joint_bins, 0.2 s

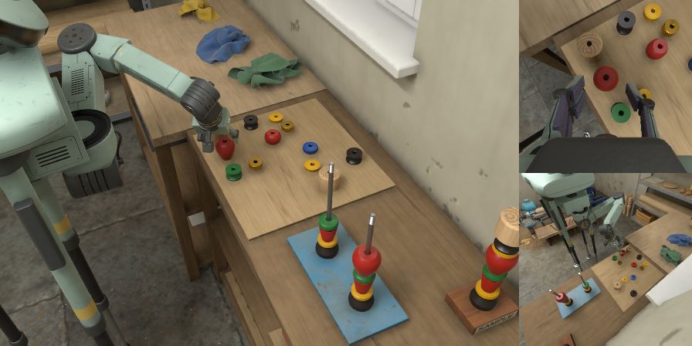R joints -82 105 81 146 100 98 60, 565 129 102, 29 41 -87, 82 -57 0, 68. Torso joints 595. Base. Camera 217 -881 953, 30 67 -68, 89 -46 -6

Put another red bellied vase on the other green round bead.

128 126 136 127 136 125 129 144 128 128 128 128
